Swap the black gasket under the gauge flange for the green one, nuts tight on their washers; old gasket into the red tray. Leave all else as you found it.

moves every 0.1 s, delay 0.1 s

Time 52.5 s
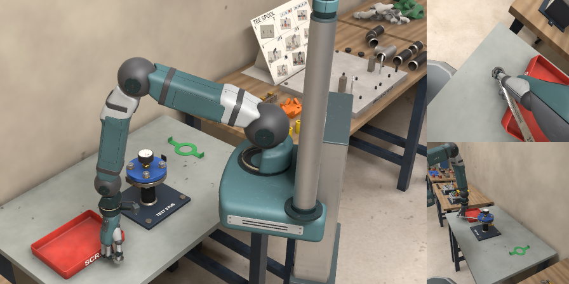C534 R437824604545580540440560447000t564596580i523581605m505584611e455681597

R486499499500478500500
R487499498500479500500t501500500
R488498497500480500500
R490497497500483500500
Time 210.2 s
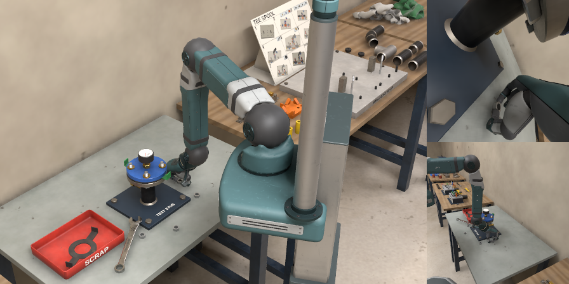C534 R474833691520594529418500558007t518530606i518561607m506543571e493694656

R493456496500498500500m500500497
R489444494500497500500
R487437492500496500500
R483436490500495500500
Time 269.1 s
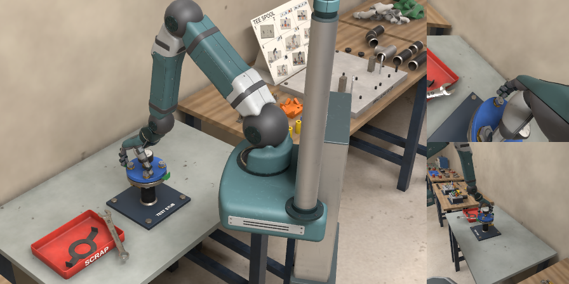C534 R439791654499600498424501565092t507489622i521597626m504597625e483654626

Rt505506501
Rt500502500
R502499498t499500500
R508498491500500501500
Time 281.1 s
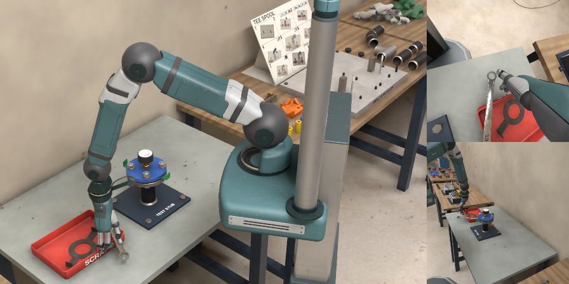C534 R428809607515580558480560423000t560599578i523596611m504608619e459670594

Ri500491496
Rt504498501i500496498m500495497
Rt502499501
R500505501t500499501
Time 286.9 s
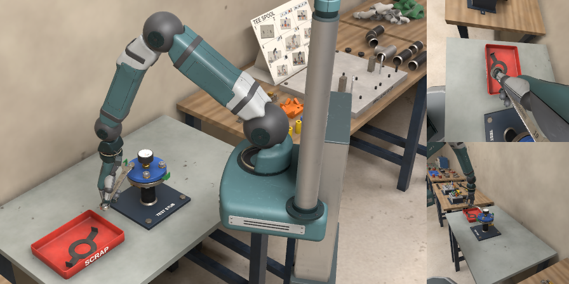C534 R438791616561580501420561499000t565594580i523563593m505559595e471655606

R500508512
R500502512
R499499511
R499499510
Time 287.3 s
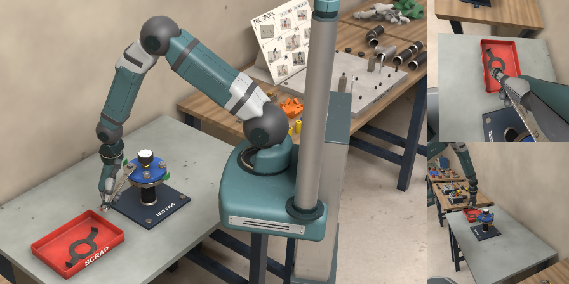C534 R437795621560580499420560502000t565594580i523563593m505559595e469659609

R500500508
hold
R500499501
hold
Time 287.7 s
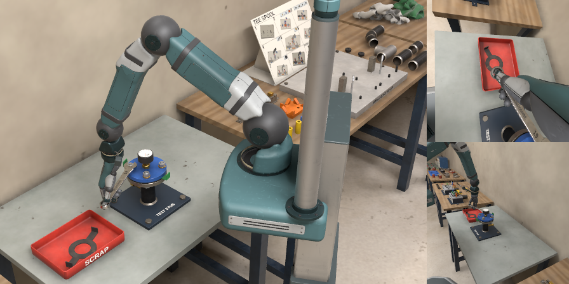C534 R437795623560580499420560502000t565594580i523563593m505559595e469659610

R499499501500502500500
R492499502500507500500
R483500504500513500500
R472500507500521500500
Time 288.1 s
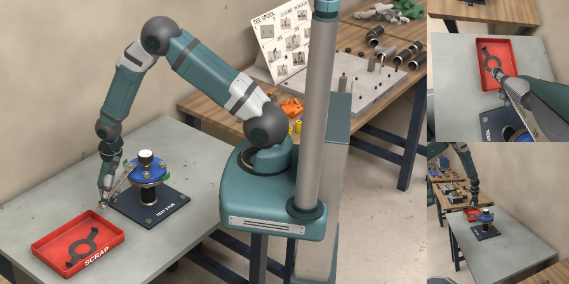C534 R435795623560580495420560506000t566594580i523563593m505559595e469659610

R465500510500527500500
R467499511500526500500
R475499510500521501500
R486499507501512501500
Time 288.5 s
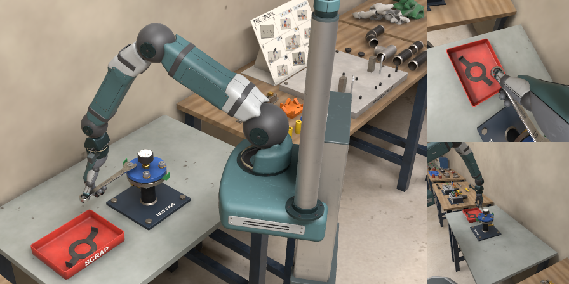C534 R423795626556580476427561531000t566594580i523562593m505559595e466665612

R493499504
hold
hold
R498499502500502500500
R496499503500503500500
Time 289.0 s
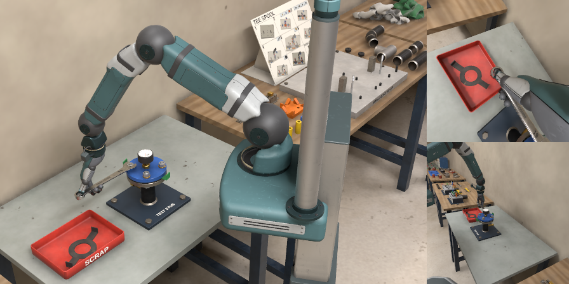C534 R421795627553580473429560536000t566594580i523562593m505558595e466666612

R494499505500504500500
R493500505500505500500
R493500505500506500500
R493499505500506500500
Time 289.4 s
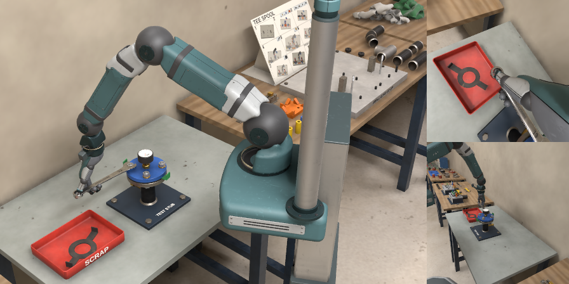C534 R419795627552580470430560539000t566594580i523562593m505558595e465667613

R493498505500505500500
R493499505500505500500
R493499505500505500500
R493499506500506500500
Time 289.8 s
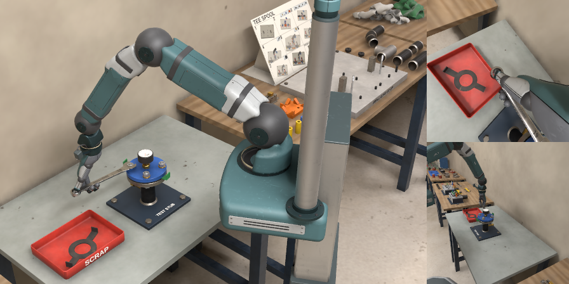C534 R417795628550580467433560544000t566594580i523562593m505558595e465669613

R493499506500506501500
R494499506500505501500
R494499506500505500500
R493499507500505500500
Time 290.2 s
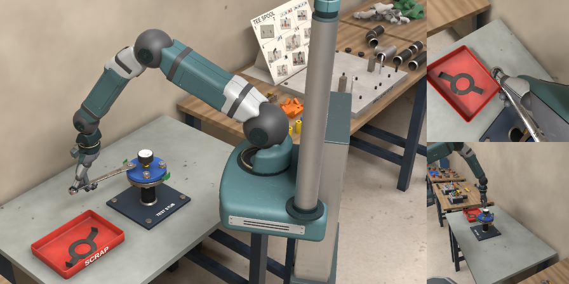C534 R415795630548580464436560548000t566594580i523562593m505558595e464670614

R493499507500506500500
R493499507500506500500
R494499507500506500500
R494499507500505501500
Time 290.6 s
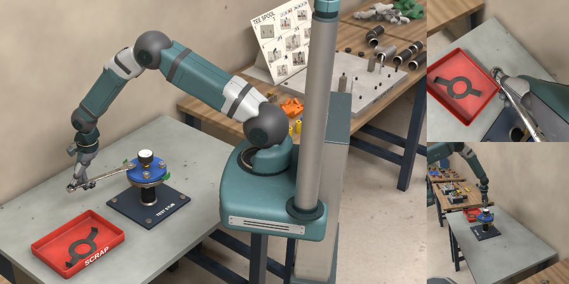C534 R413795631546580460440560552000t566594580i523562592m505558595e464671615

R494499507500505501500
R494499507500506500500
R494499507500506500500
R494499507500505500500
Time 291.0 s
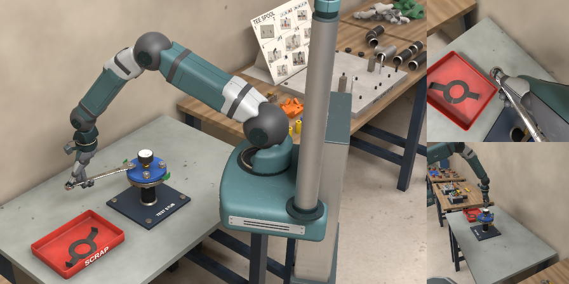C534 R411795633543580458443560556000t566594580i523562592m505558595e464672616

R494499508500505500500
R494498508500506500500
R494499508500506501500
R494499508500506501500
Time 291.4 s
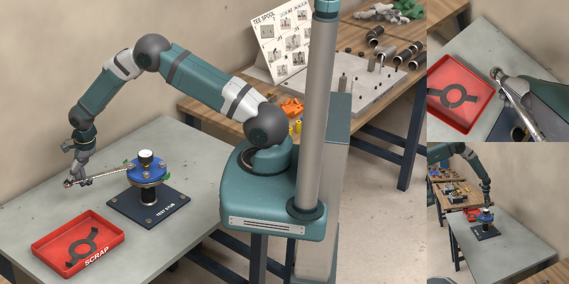C534 R409795634540580455447560560000t566594581i523562593m505558595e463674617

R494499508500506500500
R494498508500506500500
R495499509500505500500
R495499509500505500500
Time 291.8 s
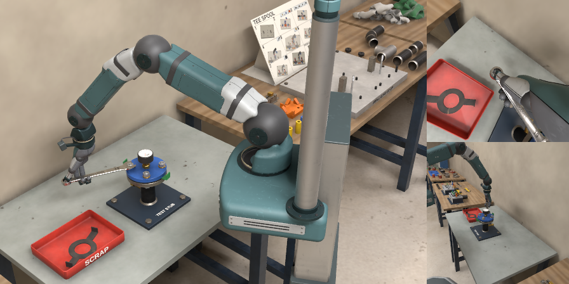C534 R408795636537580452451560563000t566593581i523562592m505558595e463675617

R494499509500506500500
R495498509500506500500
R495498509500506500500
R495499509500506500500
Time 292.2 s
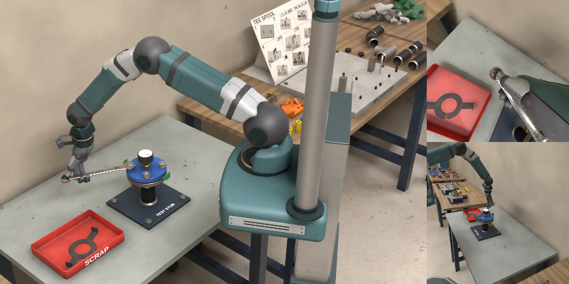C534 R406795638534580450455560566000t566593581i523561592m505558595e463676618

R495499509500506501500
R495499509500505501500
R495498510500506500500
R495498510500506500500
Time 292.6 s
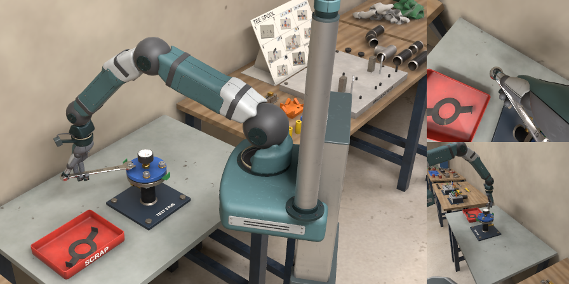C534 R405795640530580448459560569000t566593581i523561592m505558595e463677619

R495498510500506500500
R496499510500505500500
R496499510500506500500
R496499510500506500500
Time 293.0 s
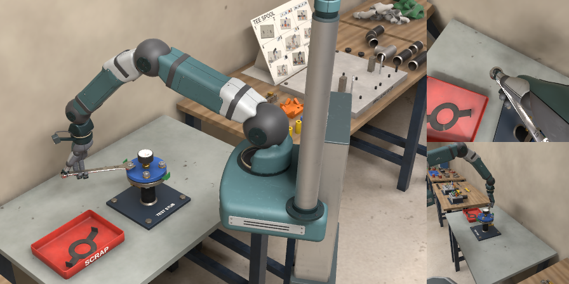C534 R403795642527580446464560571000t566593581i523561593m505558595e463679620

R496498510500506500500
R496498511500506501500
R496498511500506501500i500500499
R496498511500506500500
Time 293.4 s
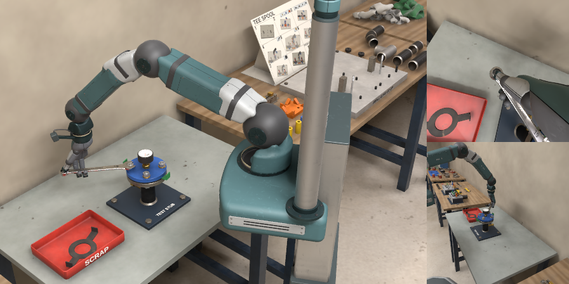C534 R402795644523580445469560574000t566593581i523561592m505558595e463680621

R497498511500506500500
R497498511500506500500
R497499511500506500500
R497499511500506500500
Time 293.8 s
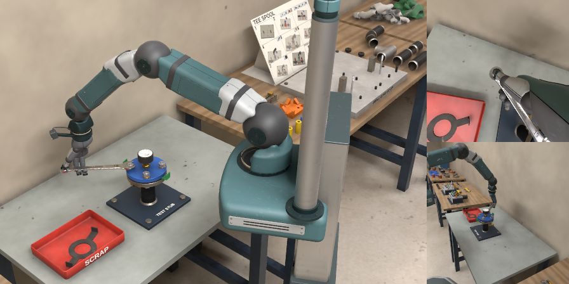C534 R401795646520580443474560576000t566593581i523561592m505558595e463681622

R497498512500506500500
R497498512500506500500
R498498512500506500500
R498498511500506500500
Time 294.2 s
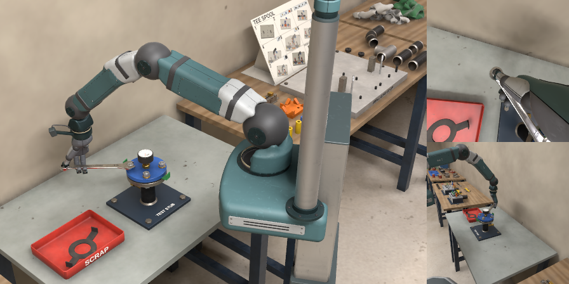C534 R400795649516580442479560577000t566593581i523561592m505558595e463683623

R498498512500506500500
R498498512500506501500
R498498512500506501500
R499498512500506500500
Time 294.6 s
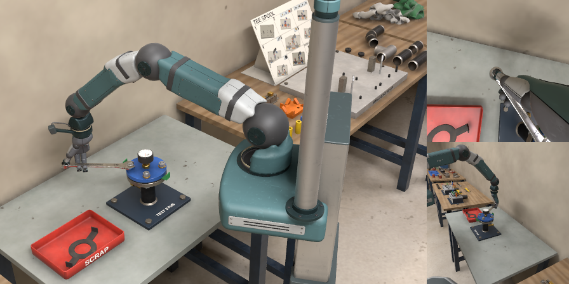C534 R400795651512580441484560578000t566593581i523561592m505558595e463684624

R499499512500506500500i500500499
R499499513500506500500
R499498513500506500500
R499498513500506500500m500500499
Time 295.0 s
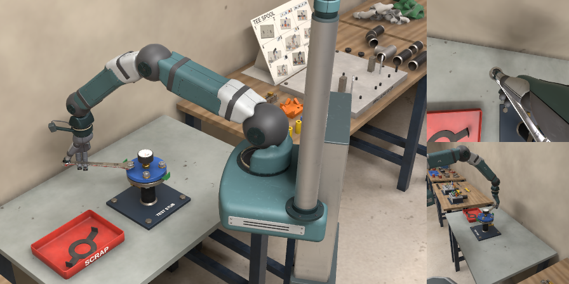C534 R399795653508580441489560579000t567593581i523561592m505558595e464685625

R499498512500507500500
R500498513500507500500i500500499
R500498513500506500500
R500498513500506500500
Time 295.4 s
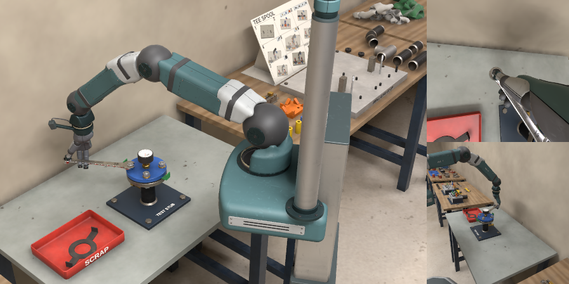C534 R399795656504580440494560580000t567592582i523560592m505557595e464686626

R500498512500506500500m500500499
R500498512500506500500i500500499
R501498513500506500500
R501498514500507500500
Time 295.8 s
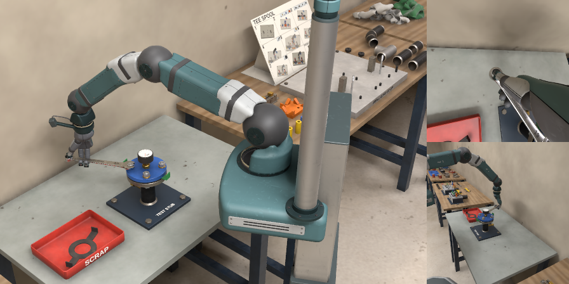C534 R398795658501580440499560580000t567592582i523560592m505557594e464687627

R501498513500507500500
R501498513500506500500i500500499
R501498513500506500500
R502498514500507500500
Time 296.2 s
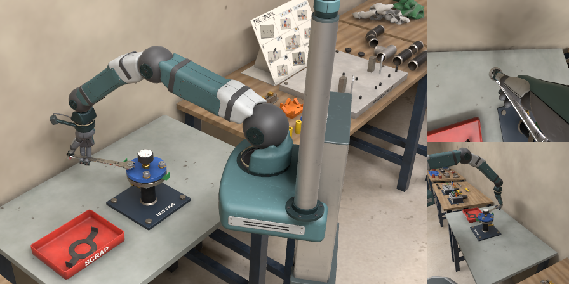C534 R398795660497580440504560580000t567592582i523560592m505557594e465688628

R502497514500507500500m500500499
R502497514500506500500i500500499
R502498513500506500500
R503498513500507500500
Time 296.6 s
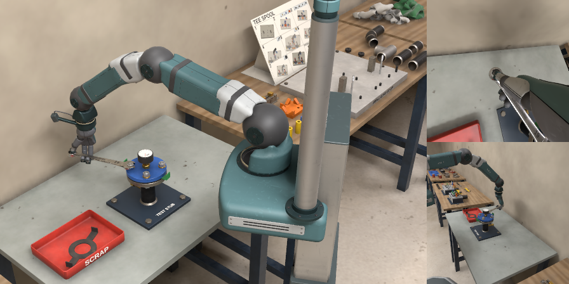C534 R398795663493580440509560579000t567592582i523559592m505556594e465689630

R503498514500507500500
R503498514500507500500
R503498514500506500500
R503497514500507500500m500500499
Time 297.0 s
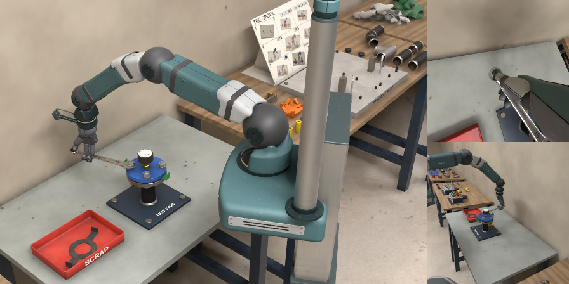C534 R398795665489580441515560579000t567592582i523559592m505556594e466689631

R504497514500507500500
R504497514500507500500
R504498514500506500500
R504498514500506500500
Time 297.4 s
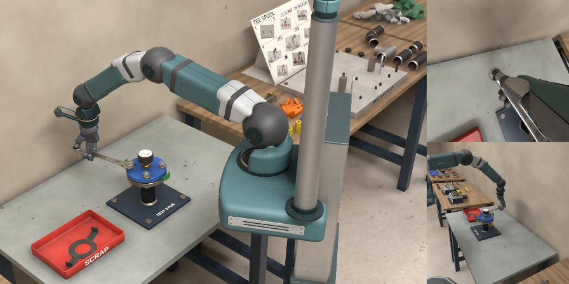C534 R399795668485580442520560578000t567592582i523559592m505556594e466690632

R505497514500507500500i500500498
R505497514500507500500m500500499
R505497513500507500500
R505498513500507500500
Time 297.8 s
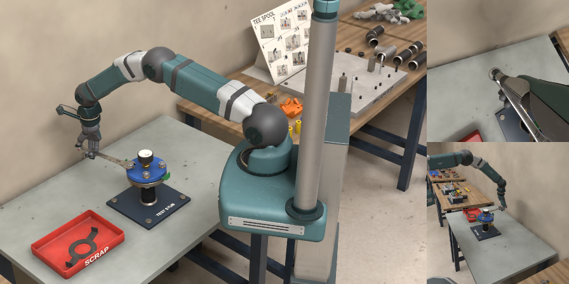C534 R399795670481580443524560576000t567591583i523559592m505556594e467690632

R505497514500507500500i500500499
R506497514500507500500
R507497514500507500500
R507498514499507499500
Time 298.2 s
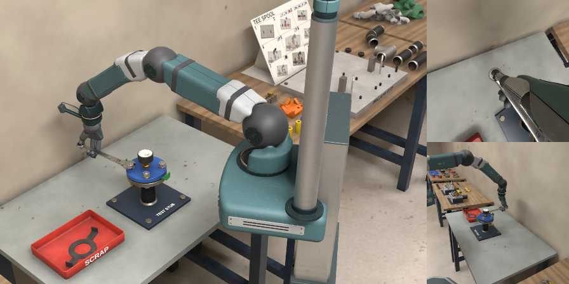C534 R400795672477580445529560575000t567591583i522558592m505555594e467690633

R507498514499507499500
R507497514500507500500i500500498m500500499
R507497514500507500500
R507497513500507500500
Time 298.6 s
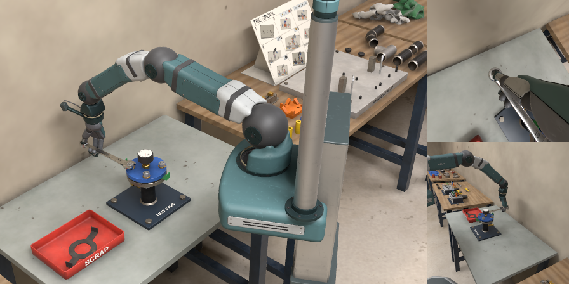C534 R401796675474580446534560572000t567591583i522558592m505555594e468691634

R507497513500507500500
R508497514500507500500
R509497514500507500500
R509497514500508500500
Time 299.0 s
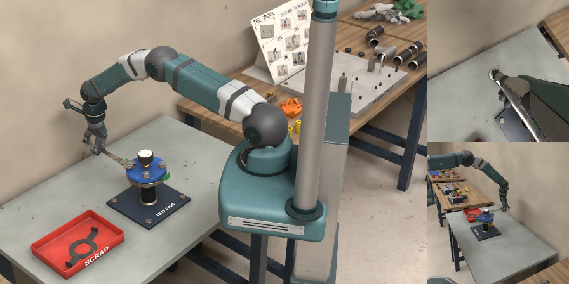C534 R401795677470580448538560570000t568591583i522558592m505555594e469691635

R509497514499508500500m500500499
R510497515499508500500i500500498
R502499502500499501500
Ri500500498m500500499
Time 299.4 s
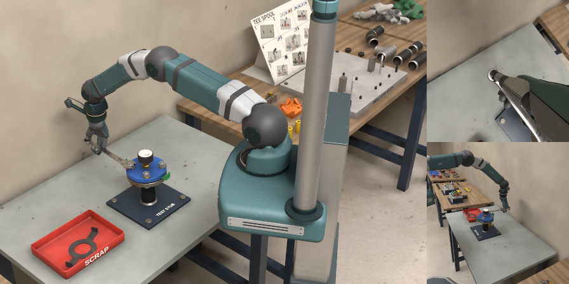C534 R402796678467580450543560568000t569588585i522557592m505554593e469691636

R503498503
hold
R503498504
R503498504500502500500
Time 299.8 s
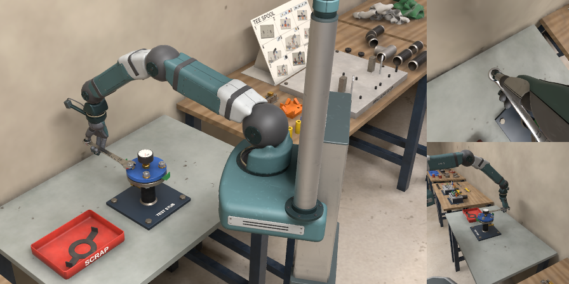C534 R401796677469580449539560570000t568591583i522557591m505554593e469690635

R502498503500500500500
R501497500499497499500
R498496499499494498500
R494496499499494498500
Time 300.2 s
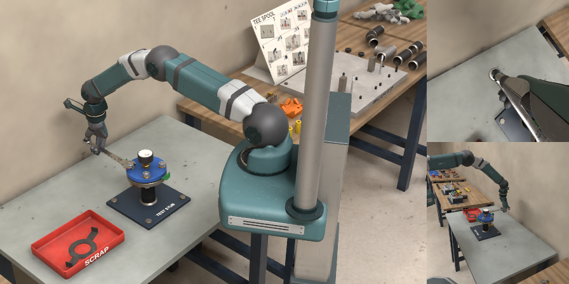C534 R401795677471580448538560571000t567592582i522557591m505554593e469690635

R489497501499495499500
R485498504
R486500505
R492500503500499500500
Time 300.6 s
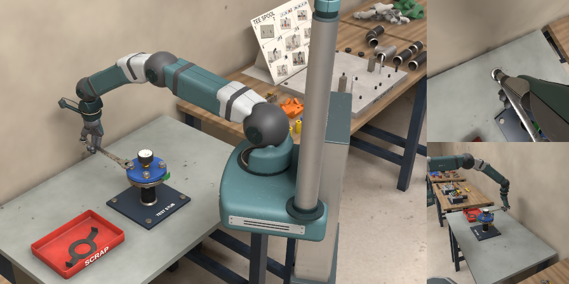C534 R398794677476580445534560572000t565594581i522558591m505554593e467696635

hold
hold
R501500500
R499497501
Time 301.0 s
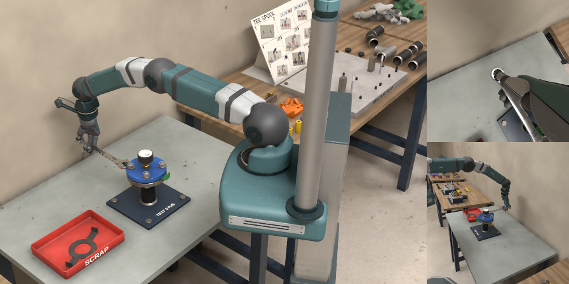C534 R396795678476580445533560572000t565594580i522558591m505554593e467700635

R495490503
R493477504
R497459504500501500500
R502442503
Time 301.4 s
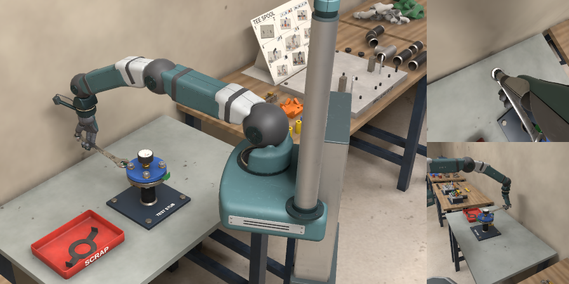C534 R394791679476580445533560573000t566594580i522558591m505554593e467700635

R505431503500501500500
R506428503500501500500
R507428504500502499500
R514432508500505499500
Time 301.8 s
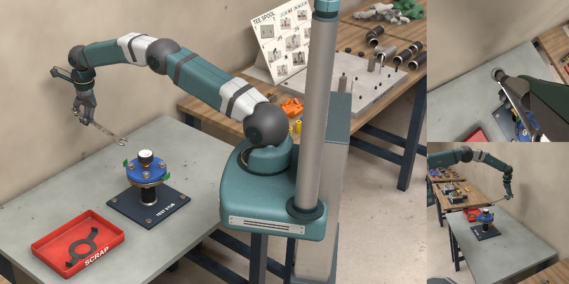C534 R395765680474580446534560572000t566594580i522558591m505555593e470682633

R529441516500511499500
R545457524500517499500
R558477529499521499500
R562496531499524499500
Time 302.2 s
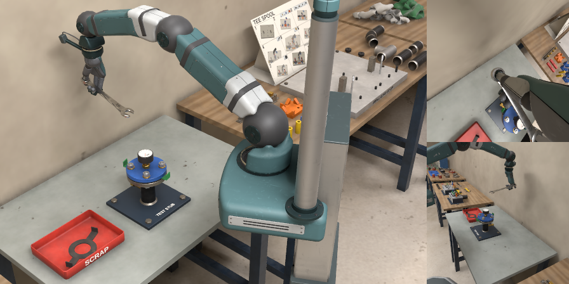C534 R406741686467580450544560567000t566594580i522558591m505555593e479666633

R561513530499524499500
R553530526500521499500
R537550517500515499500
R521564509500509499500
